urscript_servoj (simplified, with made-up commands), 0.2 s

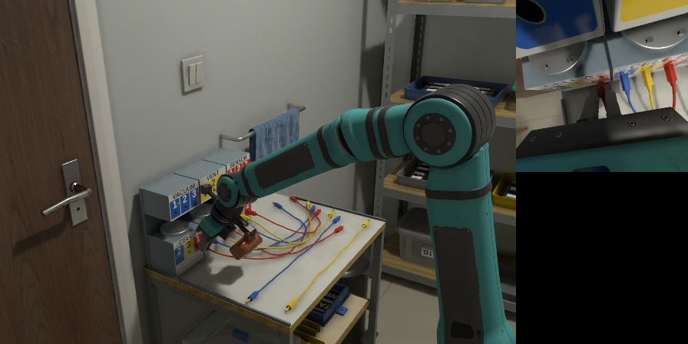R joints -12 7 115 8 27 166, 767 160 58, 49 17 -85, 32 -95 0, 12. Base. Camera -283 763 769, 74 -55 -39, -61 -79 -2
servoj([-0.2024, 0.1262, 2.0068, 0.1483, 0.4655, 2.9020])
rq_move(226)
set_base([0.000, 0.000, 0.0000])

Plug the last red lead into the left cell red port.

servoj([-0.2039, 0.1398, 1.9970, 0.1581, 0.4389, 2.8944])
rq_move(254)
